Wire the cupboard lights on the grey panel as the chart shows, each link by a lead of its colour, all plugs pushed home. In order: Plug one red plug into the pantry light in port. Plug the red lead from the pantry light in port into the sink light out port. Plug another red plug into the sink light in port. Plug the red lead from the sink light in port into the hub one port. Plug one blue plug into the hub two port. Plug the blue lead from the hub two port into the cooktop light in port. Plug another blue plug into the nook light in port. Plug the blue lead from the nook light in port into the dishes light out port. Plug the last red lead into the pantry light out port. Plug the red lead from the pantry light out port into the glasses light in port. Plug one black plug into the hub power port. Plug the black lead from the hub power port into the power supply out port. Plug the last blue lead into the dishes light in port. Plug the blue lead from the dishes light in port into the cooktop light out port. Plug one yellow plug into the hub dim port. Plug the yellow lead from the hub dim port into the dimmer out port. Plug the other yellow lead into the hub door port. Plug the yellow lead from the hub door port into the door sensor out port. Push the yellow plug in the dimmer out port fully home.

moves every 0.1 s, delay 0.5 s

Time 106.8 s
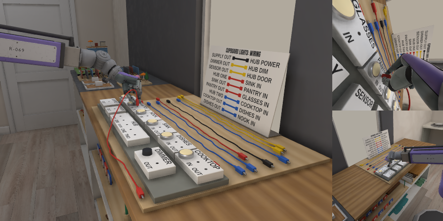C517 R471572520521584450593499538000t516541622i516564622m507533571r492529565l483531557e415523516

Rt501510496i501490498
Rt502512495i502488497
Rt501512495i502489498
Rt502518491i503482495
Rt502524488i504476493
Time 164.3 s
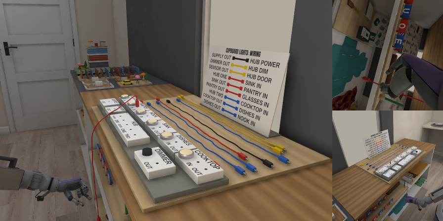C517 R413681496575555462545500589012t515525622i515569623m506536587r491531578l482532570e358636469

hold
hold
hold
R502501499
R504503498t500502500i500497500
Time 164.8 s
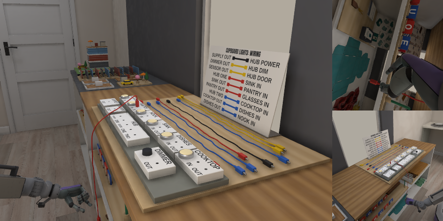C517 R413687496575555462545500589012t515525622i515569623m506536587r491531578l482532570e358643469

R507505496t500503499i500495499
R509507494500500499500t500508498i501491499m500499498r500499498l501500499
R512509493500500498500t500499500i500501500m499500500r499500500l500500501
R513510494501500498500t500503500i500498500m500500499r500500499l501500500
R513510494501501498500t500498501i500504500m500501501r500500501l500500501
R513509493i500502500
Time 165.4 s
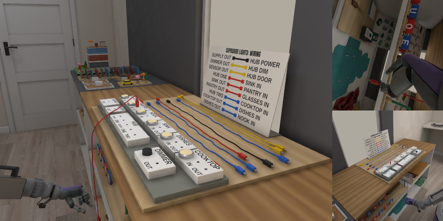C517 R415688496575555462545500589009t515527622i515567623m506536587r491531578l482532570e359644469

R511508494
R509507495500500499500r500500499
R506505497r500500499
R504502498
hold
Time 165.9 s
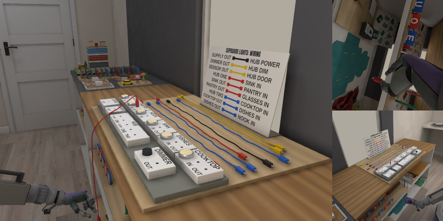C517 R421693492576552462546498589007t515529622i516566622m506536587r491531579l482532570e364649467

R500499499
hold
hold
hold
R503501498
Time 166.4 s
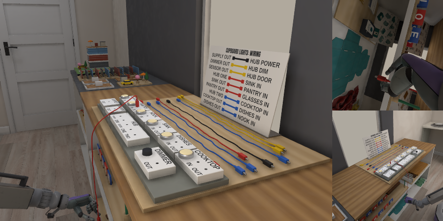C517 R424695491577552462546498589008t515529622i515566623m506537587r491531578l482532570e366652466

R505502497
R506502497501500499500
R506502497t500501500i499503500
R505501498500501499500t500505500i500499500
R503501498i500499500
Rt500504500
R500499499t500504500i500499500
Rt500504500i500499500
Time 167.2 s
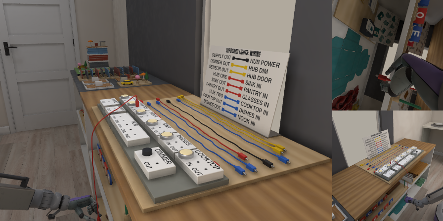C517 R425696490577551462546497589008t515529622i515566623m506537587r491531578l482532570e368653465

hold
Rt500503500i500498500
Rt500503500
Rt500503500i500498500
Rt500504500i501496499
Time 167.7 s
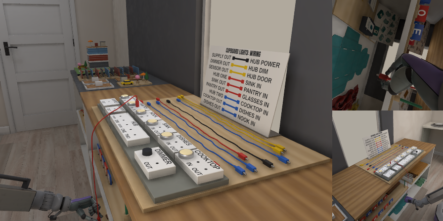C517 R426697490577551461547497588001t515535622i515566623m506537587r491531578l482532570e368654465

Rt500502500i500499500
Rt501506497i501494499m500499499r500500499l501500500
Rt501513494i502487497m500498496r500499496l501500497
Rt502517492i503481495l502499496
Rm500498496r500499496
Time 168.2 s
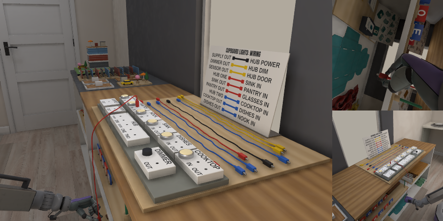C517 R426697490577551461547497588000t515539622i516563622m506537587r491531578l482532570e368654465

Rt502517493m500498496r500499496l502500496
Rt502518492m500498496r500499496l502500496
Rm501498496r500499496l501499496
Rm501499496r500499496l500499496
R498499500m500499496r500499496
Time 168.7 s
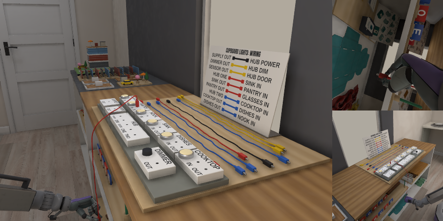C517 R426697490577551461547497588000t516539622i516561622m506535584r492530575l483531566e368654465

R494498501m500499496r500499496l501500497
R486495504m500499496r500499496
R477492507m500499496r500500496
R471487511m500499496l500501499
R471481514m500499496r500500497
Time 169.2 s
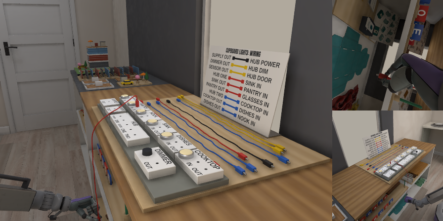C517 R426697490577551461547497588000t515539622i516560622m507534579r492529570l483530560e368654465

R475477515
R481478513m500500497r500500497
R488482509
R494488505
R498494503
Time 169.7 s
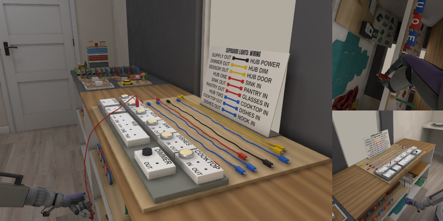C517 R415692494577551461546497588000t515539622i516560622m507532573r492528566l483531557e359649469

hold
hold
R500499499
hold
hold
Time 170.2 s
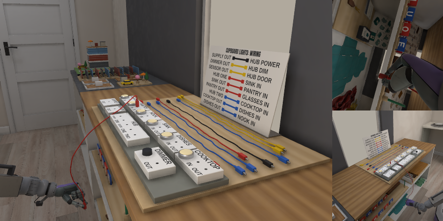C517 R409685499577551461547497588000t515539622i516560622m507532571r492528564l483531557e354643472

R500497500
R500492500e499494500
R500487500e500488500
R500482499e500483500
R500478499e500479500
R500474499e500476499
R500470500e500471500
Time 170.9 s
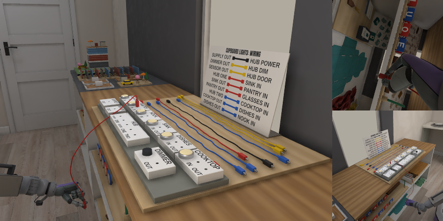C517 R409684499577551461547497588000t515539622i516560622m507532571r492528564l483531557e354642472

R500471500e500472500
R500473499t503519492i502485496m500500499r500501498e500474500
R500474499e500475499
R500475499e500476500
R500475500e500476500
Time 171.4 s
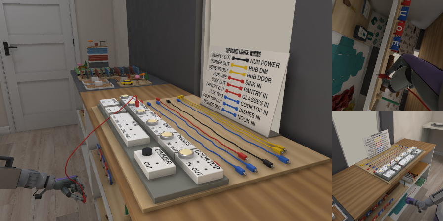C517 R409673499577551461547497588000t515539622i516560622m507532571r492528564l483531557e354630472

R500476499e500476500
R500475499e500476500
R500475499e500476500
R500475500e500476500
R500475500e500476500
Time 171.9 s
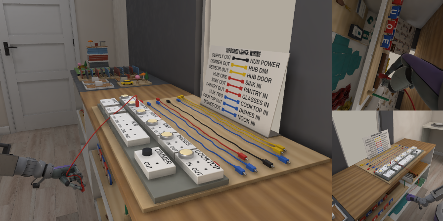C517 R409660499577551461547497588000t516539622i516560622m507532570r492529564l483531556e354617472

R500475499e500476500
R500475499e500476500
R500474499e500475500
R500474500e500475500
R500475499e500476500
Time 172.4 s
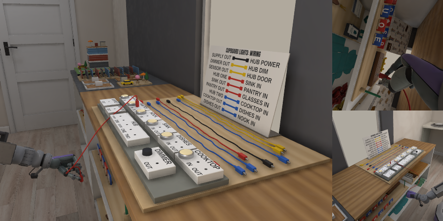C517 R409648499577551461547497588000t516539622i516560622m507532570r492529564l483531556e354605472

R500475499e500476500
R501475499e500476500
R501475500e500476500
R500479499e500480500
R500484499e500484500
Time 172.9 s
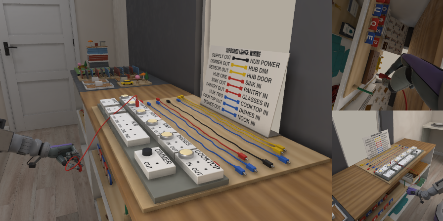C517 R409635499577551461547497588000t516539622i516560622m507532570r492529564l483531556e353592472

R500489499
R500493500
hold
hold
hold
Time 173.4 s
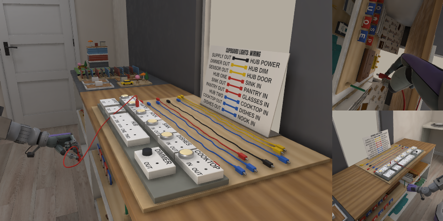C517 R409624499577551461547497588000t516539622i516560622m507532570r492529564l483531556e354582472

R500492499
R499484499
R498470498
R498459498
R499449497
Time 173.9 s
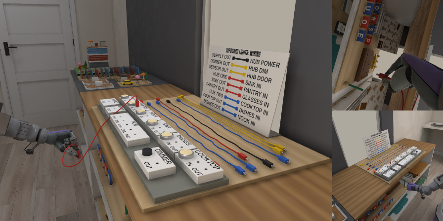C517 R409622499577551461547497588000t516539622i516560622m507532570r492529564l483531556e354580472

R500444496
R502443494
R505443493
R508444491
R511445490
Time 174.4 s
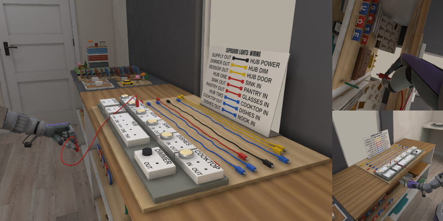C517 R409609499577551461546497588000t516539622i516560622m507532570r492529564l483531556e353566471

R515445488500501499500
R519448486500503499500
R524451484500505499500
R530454483500507499500
R536457481500510499500
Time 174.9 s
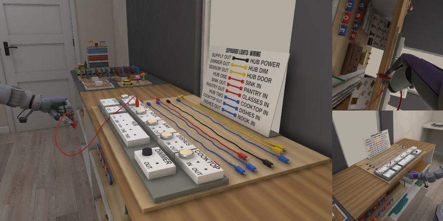C517 R411581496577551462546497589000t516539622i516560622m507532570r492529564l483531556e354542466

R540462479500513499500
R543468477500515499500
R546473477500515499500
R548479476501515499500
R549485476501515499500
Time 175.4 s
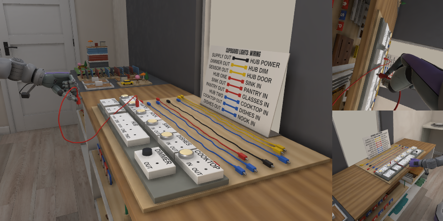C517 R422556488574551456553497585000t516539622i516560622m507532570r492529564l483531556e364522462

R550490476500515499500
R551495477500515499500
R551500477500514499500
R552504477500513499500
R551509477500512499500
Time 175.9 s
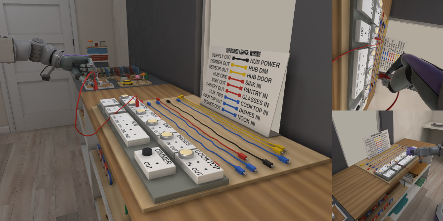C517 R444543476560552439573496569000t516539622i516560622m507532570r492529564l483531556e385512464

R549513478500510499500
R548519479500508500500
R546524480501506500500
R543530481501504499500
R538534483500502499500
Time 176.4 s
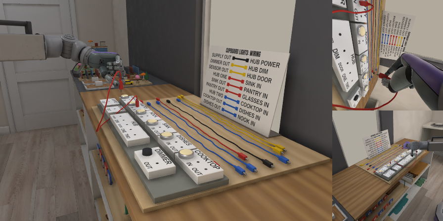C517 R469542464544552426587495549000t516539622i516560622m507532570r492529564l483531556e410513466

R529535488
R521533492
R510522495
R504512497
R501503499t503520491i502486496
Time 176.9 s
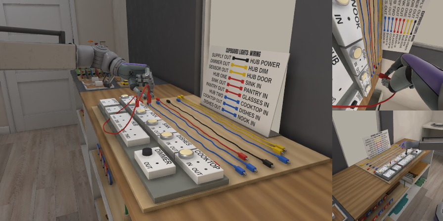C517 R492553454535552422593495538000t516539622i516560622m507532570r492529564l483531556e433524463

hold
hold
hold
hold
hold
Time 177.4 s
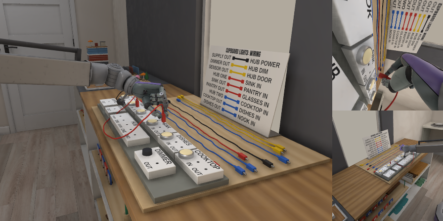C517 R500565451535551421593495538000t516539622i516560622m507532570r492529564l483531556e438533462

R499499498
hold
hold
R499499499
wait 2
R499502498t502521490i502484495
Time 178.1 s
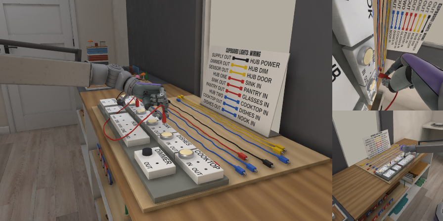C517 R500566451535552422592495538000t516539622i516561622m507532570r492529564l483531556e438533462

R499505498
R499508497i503482495
R499508498
R499506498
R500505499
R500504499
R500503499
R499502499
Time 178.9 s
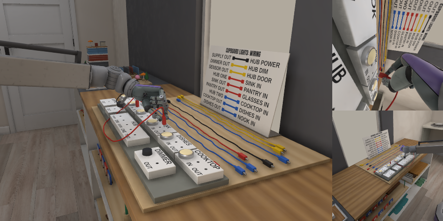C517 R499568451535551422592495538000t516541621i516562622m507532570r492529564l483531556e438536461

R500502498502500501500
R501500498510500505500
R502498497518499510500
R502497495525499513500
R502497495529499515500
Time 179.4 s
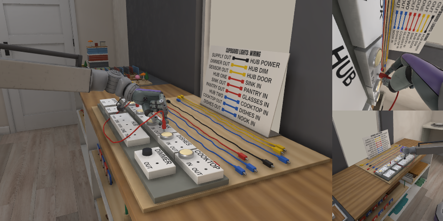C517 R499571451535551422592495538000t516541621i516562622m507532570r492529564l483531556e438538461

R502497495529499515500
R502497495525499512500
R501498496516500508500
hold
hold
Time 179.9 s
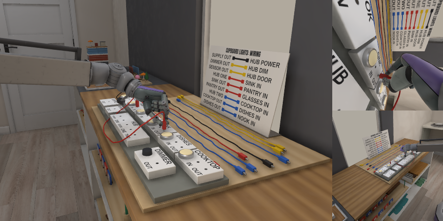C517 R500571450527574438593497537000t515541621i516562622m507532570r492529564l483531556e443527451

R499499500t505519491
hold
R499500500t505521489i503479493
R498501499
R498503499i504478493
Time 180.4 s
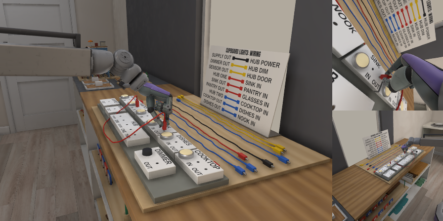C517 R500571450515591463593500538000t514541621i516562622m507532570r492529564l483531556e447521441

R498505498
R498507498
R498508498t505518491
R498509498t503518492i502475492
R498509498
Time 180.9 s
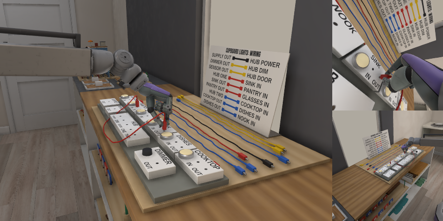C517 R500571450515591462593500538000t515542621i516563622m507532570r492529564l483531556e447521441

R499506498
hold
hold
R499501497
R499498497
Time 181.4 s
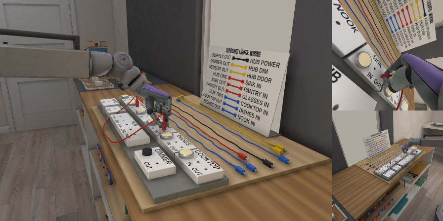C517 R500573450516592463593499538000t514542620i517563622m507532570r492529564l483531556e446523441

R499497497
R499496497500500500500
R499496497
R499496498
hold
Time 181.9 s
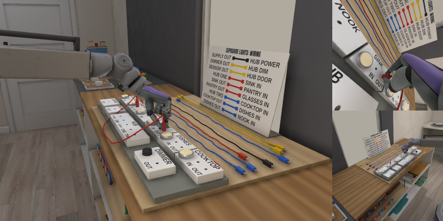C517 R499574450516592463593500538000t513542621i516563622m507532570r492529564l483531556e446523441

hold
R499497498t502511496i502488497r500500499
R499498498t500501500i500501500r500500501l500500501
Rt500499500r499500500l499500500
R499499499r500500499l500500499
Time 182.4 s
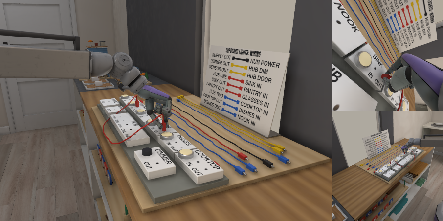C517 R500573450515592463593500538000t515541621i516562622m507532570r492529564l483531556e446523441

Rt500499500i500499500r500500499l501500500
Rt500499500i499500500l501500500
Rt500495500i499503501m500500501r500500501l500500501
Rt500491500i499504500m500500503r499501507l500500506
Rm500502511r499500505l500500510
Rt500496500i500499500m500501507r500499506l500500506
Rt501496500i500501500m500503511r500502507l500501508
Rt501495500i500503500
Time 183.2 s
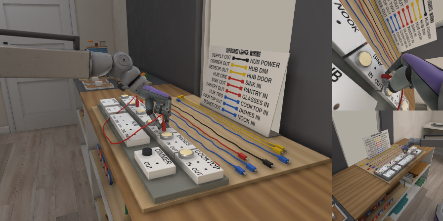C517 R499573450515592463593500538000t515539622i516566623m507532570r493529564l483531556e446523441

Ri500503500m499502507r499502505l500501505
Rt500497500i500501500r499501504
Ri500499500m500501503r499501503l500501502
Rm500501502
hold
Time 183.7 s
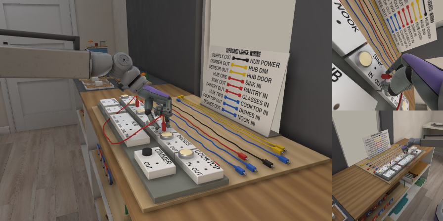C517 R499573450515592463593500538006t515530622i515569623m507534582r492530574l482531566e446523441

Rm500501501
hold
Rm500501501r500500499
hold
hold
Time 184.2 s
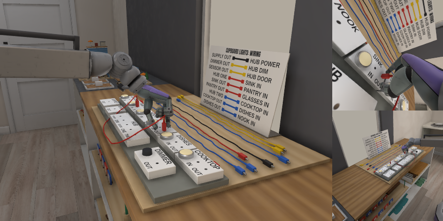C517 R499573450515592463593500538012t515526622i515570623m506536587r491532579l482532570e446523441

R501499499
R502498500500499500500t500501500i500497500
R503497501t500504500i500494499m500499500
R502496501
R501497500t500504500
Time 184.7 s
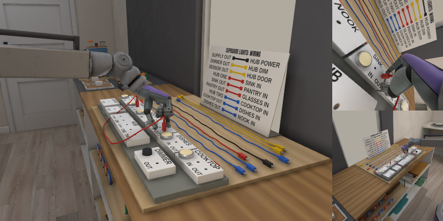C517 R499573450515592463593500538012t515526622i515570623m506537587r491532579l482532570e446523441

Rt500504500i500501500
hold
Rt500504500
Rt500504500
Rt500504500i500501500
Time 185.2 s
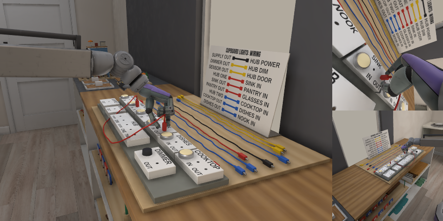C517 R501572450516592463592500539005t515530622i516564622m506536587r491532579l482532570e447522441

R500499499t500503500i500506500
Rt499503500
Rt499503500i499506500
Rt499500500i500504501
Rt500505498i500497500m500500498r500499498l501500499
